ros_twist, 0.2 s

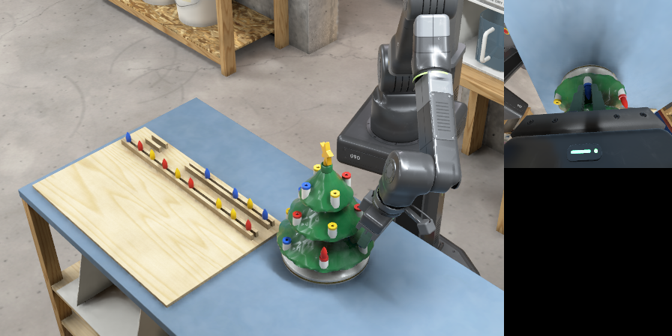R 580 130 98, -4 -34 -94, 99 -12 0, 13. Base. Camera 1756 583 1298, -67 -41 -63, -49 87 -4

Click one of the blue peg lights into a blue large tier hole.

twist: {linear: {x: 0.000, y: 0.002, z: 0.000}, angular: {x: 0.00, y: 0.00, z: 0.00}}
gripper: {position: 0.026}
cmd_vel: {linear: {x: 0.000, y: 0.000}, angular: {z: 0.00}}
